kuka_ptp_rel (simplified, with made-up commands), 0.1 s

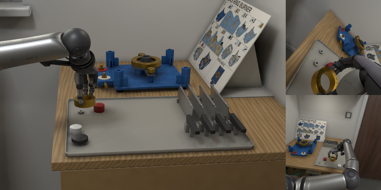R joints 127 80 61 87 -51 -82 -66, 446 -333 80, 0 -1 -100, 30 95 -1, 52, tips 13 6 105, 20 70 105, 5 70 105, -8 35 47. Torso joints 669. Base. Camera 446 -1548 549, 12 93 -36, 99 -12 2

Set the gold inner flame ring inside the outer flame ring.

PTP_REL {A1 -0.01, A2 -1.02, A3 -0.08, A4 0.58, A5 0.01, A6 1.51, A7 1.99}
GRIP(37.1)
SET_thumb({thumb_x 1.1, thumb_y 0.4, thumb_z 0.0})
SET_ring({ring_x 0.0, ring_y 0.9, ring_z -0.8})
